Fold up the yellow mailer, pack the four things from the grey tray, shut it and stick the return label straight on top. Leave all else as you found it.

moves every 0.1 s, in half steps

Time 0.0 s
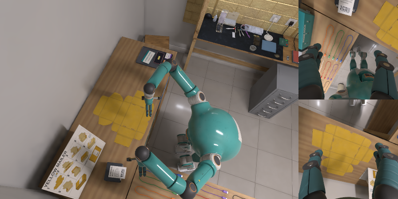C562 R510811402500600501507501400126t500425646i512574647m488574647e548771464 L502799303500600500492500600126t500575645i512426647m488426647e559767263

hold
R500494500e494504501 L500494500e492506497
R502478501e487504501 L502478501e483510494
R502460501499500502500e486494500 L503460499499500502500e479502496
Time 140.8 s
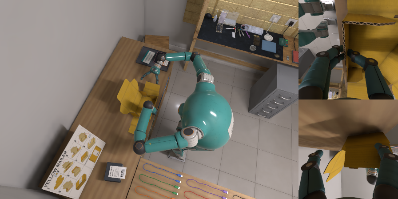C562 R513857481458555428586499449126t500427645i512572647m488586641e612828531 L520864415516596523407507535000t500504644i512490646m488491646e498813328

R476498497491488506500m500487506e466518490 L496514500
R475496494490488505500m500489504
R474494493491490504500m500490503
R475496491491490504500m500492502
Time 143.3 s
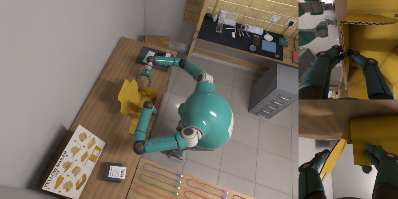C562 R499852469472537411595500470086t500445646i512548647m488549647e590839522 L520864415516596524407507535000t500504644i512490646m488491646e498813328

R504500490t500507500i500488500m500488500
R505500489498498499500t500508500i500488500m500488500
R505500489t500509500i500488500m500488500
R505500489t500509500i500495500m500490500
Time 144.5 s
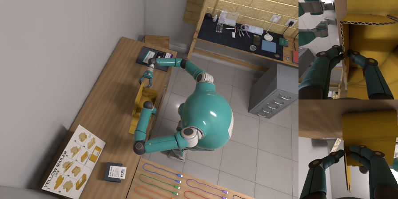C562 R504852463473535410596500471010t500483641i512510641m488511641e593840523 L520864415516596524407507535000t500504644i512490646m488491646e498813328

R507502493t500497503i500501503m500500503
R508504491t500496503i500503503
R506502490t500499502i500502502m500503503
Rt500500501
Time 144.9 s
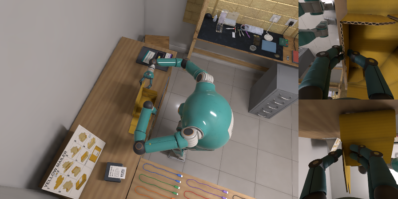C562 R505852462473535410596500471017t500477644i512512645m488510644e594840523 L520864415516596524407507535000t500504644i512490646m488491646e498813328

Rt500500501i500501501m500503502
Rt500499500m500504502
Rt500499500i500501501
Rt500499500i500501501
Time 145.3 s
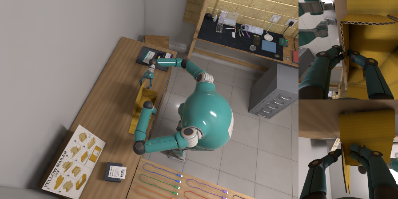C562 R505852462473535410596499471020t500476645i512513646m488512645e594840523 L520864415516596524407507535000t500504644i512490646m488491646e498813328

Rm500503501
Ri500501500m500503501
R499498494
R499494487
R498492485t500499500
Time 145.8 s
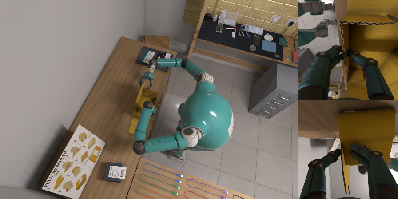C562 R505851461473535410596499471022t500475645i512514646m488514646e594840523 L520864415516596524407507535000t500504644i512490646m488491646e498813328

R497492486m500502501
R497492486497498501500
R498494485
R496500483
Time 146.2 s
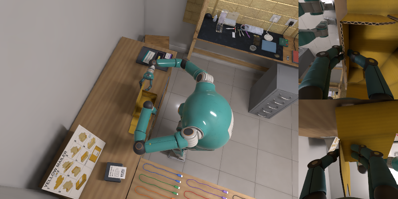C562 R505849458474534410596500472023t500473645i512514646m488514646e593840522 L520864415516596524407507535000t500504644i512490646m488491646e498813328

R496504481497500501500i500501501
R494508480
R495510478497500501500
R498514477497500501500 Lt500473482i500528485m500523488
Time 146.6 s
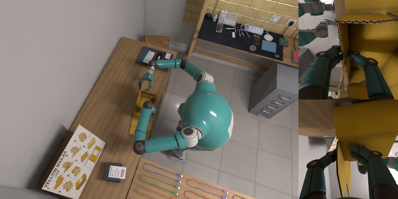C562 R504849456473533409596500471025t500471646i512511644m488514646e592842521 L520864415516596523406507535000t500503644i512489646m488491646e498813328

R499516478496500500500 Li500526487m500524488
R499518478496500500500
R500520477496500500500
R502518478
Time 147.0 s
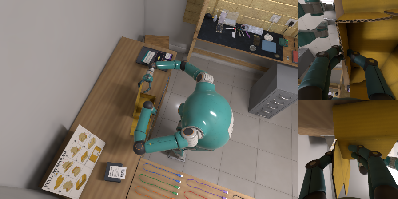C562 R502851454471530409595500470027t500467646i512507643m488515646e592844520 L520864415516596523406507535000t500503644i512489647m488491646e498813327

R503514483 L500512504
R504512486
hold
hold
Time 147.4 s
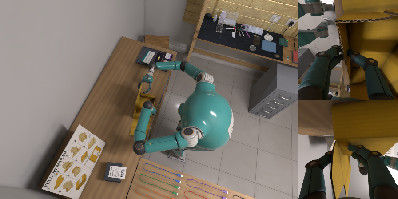C562 R502852453471530409595500469028t500466646i512507643m488515647e592845520 L520864415516596523407508535000t500503644i512489647m488491646e498813327

hold
R505508492501498498500t500507499i500510504m500503500e501494506 L500514504
R507504497504498498500t500501500i500519505m500511501e502488508 L500516504
R508500503505496496500t500495499i500525504m500521500
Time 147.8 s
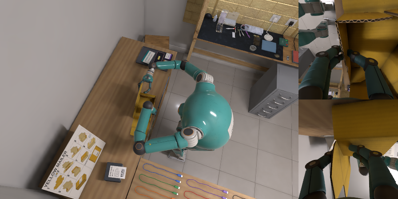C562 R503851454471531410595501470034t500465646i512511644m488521647e592843521 L520864415516596523407508535000t500503644i512489647m488491646e498813327

R508498505505496496500t500493500i500531504m500521500
R505498508505498496500t500494499i500530502
R501496506504500498500i500526500
R499498502503502499500i500521499
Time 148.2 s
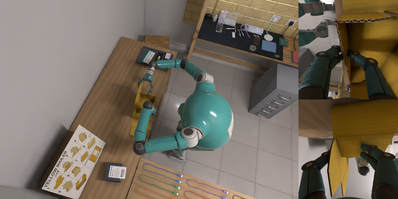C562 R504850455473534410596499471063t500458646i512538646m488539647e592841522 L520864415516596523407507535000t500503644i512489647m488491646e498813327

R497498501t500501500i500515499
R497498498501502498500t500501500i500509500
R497496498501502498500i500504501
Ri500500501
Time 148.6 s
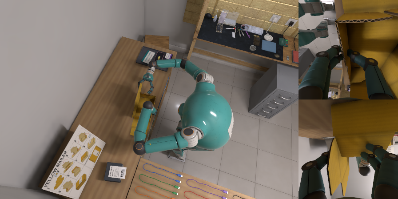C562 R504849455472536411595499470069t500459645i512550646m488539647e592840522 L520864415516596523407507535000t500503644i512489647m488491646e498813327

Ri500498501
Ri500495501
Rt500502500i500500501m500499500
Rt500508499i500493500m500495499
R495504497496500502500t500514498i500488500m500490498
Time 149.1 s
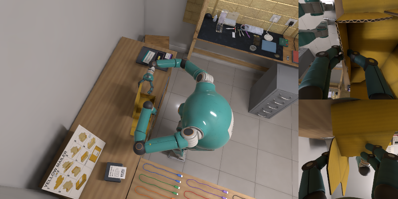C562 R504849455472536411595499470068t500459645i512549646m488539647e592839523 L520864415516596523407507535000t500503644i512489647m488491646e498813327

R493508493491498504500t500515498i500486500m500489499
R492510490491496504500
R494512487491496504500t500508499i500493500
R496514483492498502500t500504500i500496501m500501501
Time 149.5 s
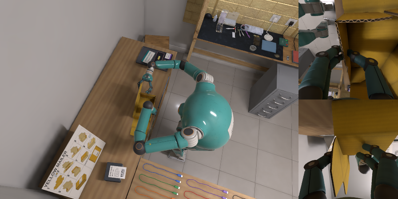C562 R502849454474530408596500472051t500467645i512542646m488528645e591843520 L520864415516596523407507535000t500503644i512489647m488491646e498813327

R497516482494500501500t500502500i500498501m500503501
R497516482496500502500t500501500
R498518485t500501500i500501500m500503500
R497518486t500500501
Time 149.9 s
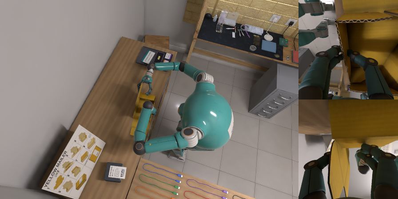C562 R502851451474526407596500473052t500466645i512540646m488531646e590846518 L520864415516596523407507535000t500503644i512489647m488491646e498813327

R499518487i500502500m500502500
R498514492m500502500
Rt500500499
Ri500502500
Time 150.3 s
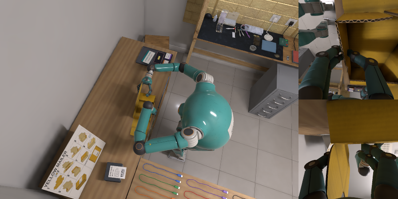C562 R502853449474526407596500473055t500464646i512540646m488533646e590847517 L520864415516596523407507535000t500503644i512489647m488491646e498813327

hold
Rt500501500i500502501
R500506500498502499500t500501500
R501510503496514491500t500499500m500502500
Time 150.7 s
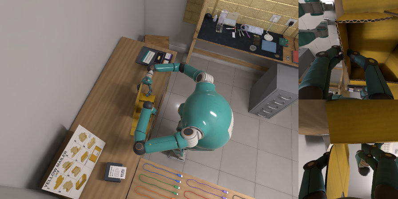C562 R502853449473526407596498471056t500464645i512541646m488533646e590847517 L520864415516596523407507535000t500503644i512489647m488491646e498813328

R500514507494524482500t500496500i500501500m500506500
R501516510492530479500t500494500m500507500e541494518
R501516510490532478500m500506500
R501516510493532477500i500499500
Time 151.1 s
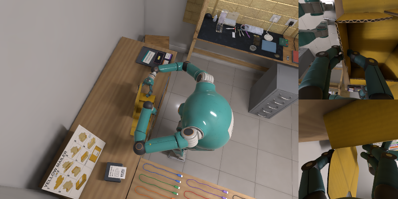C562 R502856451457526414586482452065t500458645i512542646m488540646e598846520 L520864415516596523407507535000t500503644i512489647m488491646e498813328

R498516511493532477500
R496514510492532479500
R495516508492530479500
R495514508495530478500i500497500
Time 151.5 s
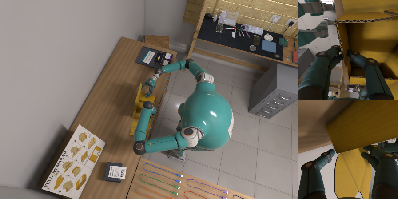C562 R501859452444531423569466436067t500458645i512544646m488540646e603842524 L520864415516596523407507535000t500503644i512489647m488491646e498813328

R497512505499528478500i500496500
R503506502511522479500i500495501
R508500498523514479500i500495501
R511498497528512478500
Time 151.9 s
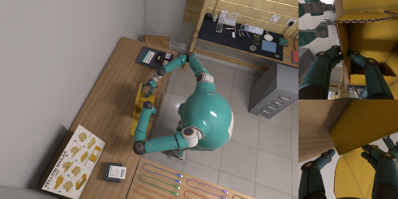C562 R502859453439544435554463424066t500458645i512541647m488540646e601827530 L520864415516596523407507535000t500503644i512489647m488491646e498813328

R512500500530512479500i500497500
R510500504525512483500
R505500503517508487500i500499500
R502500501510504492500
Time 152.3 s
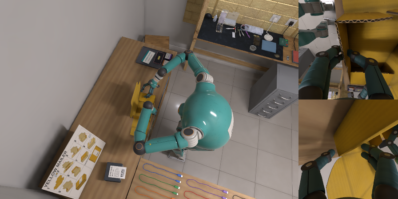C562 R504859454441563450543472414065t500458645i512539647m488541646e596821531 L520864415516596523407507535000t500503644i512489647m488491646e498813328

hold
Ri500500499
hold
R500502500503500499500t500504500i500495499m500496500
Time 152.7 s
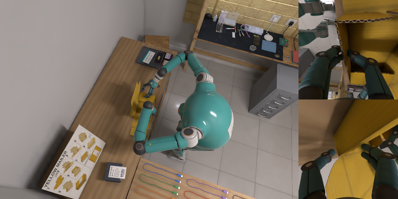C562 R504859454441564450543472414065t500458645i512540646m488541646e596821531 L520864415516596523407507535000t500503644i512489647m488491646e498813328

R504502498509504494500t500505500i500495500m500495500
R505502496517508487500t500505500m500495500
R506500494521508485500t500505500i500495500m500495500
R507500493522508483500t500505500i500495500m500495500
